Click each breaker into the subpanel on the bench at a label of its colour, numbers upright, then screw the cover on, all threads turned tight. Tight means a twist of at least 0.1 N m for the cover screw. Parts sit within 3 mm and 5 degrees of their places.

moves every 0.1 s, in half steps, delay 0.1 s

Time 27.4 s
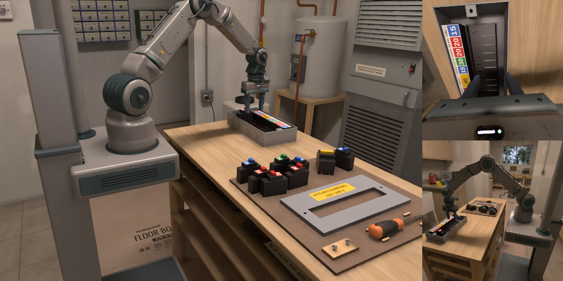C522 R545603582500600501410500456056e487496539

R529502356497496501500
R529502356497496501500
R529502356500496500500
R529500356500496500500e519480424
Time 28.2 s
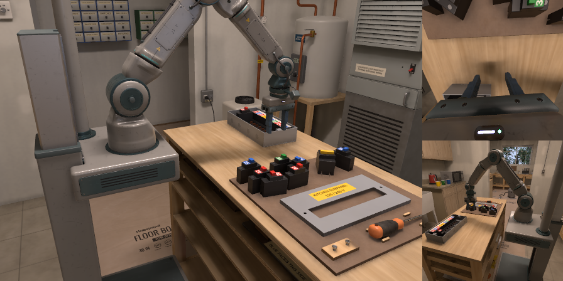C522 R558604523499600501413500451056e494486510

R529500356500496500500
R530500359500496500500
R527502369500496500500
R521502395498496499500
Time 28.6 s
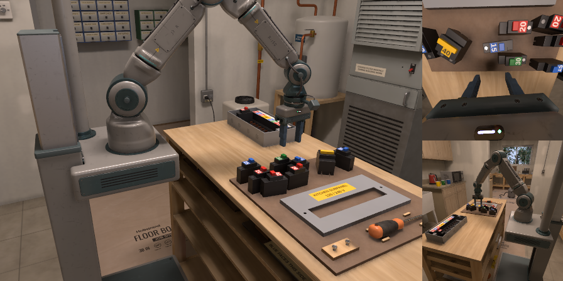C522 R565604492500600501415500448056e499486493

R514500425
R510500462
hold
R500500500
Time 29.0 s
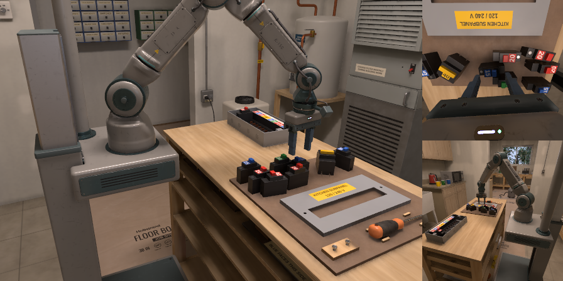C522 R567604481500600500415500447056e501487489

R499498502500500500500
R500502500
R502516501
R504532505500498500500
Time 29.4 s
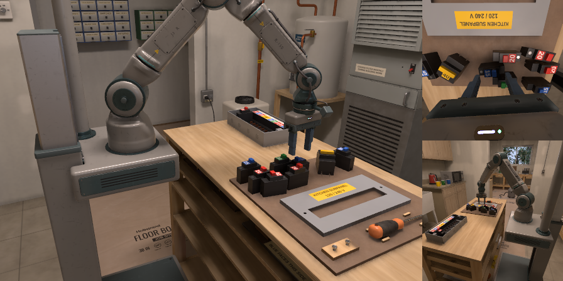C522 R567604481500600500415500447056e501487489

R503542506
R503542504500498500500
R500534500
R500524500500500500460
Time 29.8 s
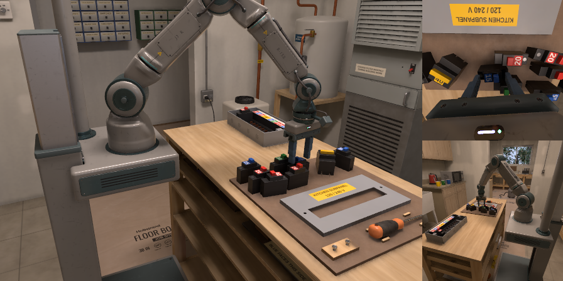C522 R568612482499600500416500446056e505491489

R500512500500500500460
R499504502500500500460
R500502500500500500490
R500498500500500500490
R500476500500500500490
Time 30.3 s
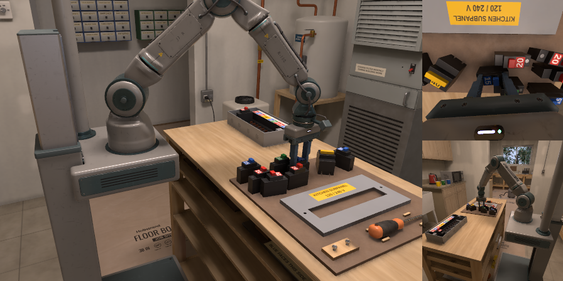C522 R568614482499600500416500446041e506493489

R500446500
R500412500
R499398506500496500500
R492410539500474500500
